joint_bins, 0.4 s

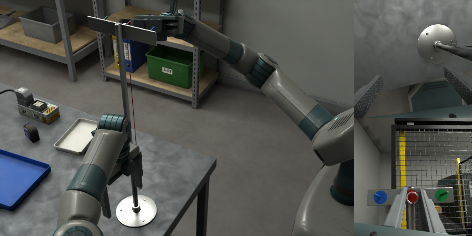R joints 99 29 -61 77 -9 39 -50, 647 16 652, -4 94 35, 98 10 -17, 25. L joints 105 33 -90 99 -77 96 -113, 601 153 174, 0 0 -100, 0 -100 0, 128. Torso joints 540. Camera 6 720 1064, 46 -66 -60, -82 -57 -1

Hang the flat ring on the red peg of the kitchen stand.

128 128 128 128 128 128 128 41 128 128 128 128 128 128 128 255 128
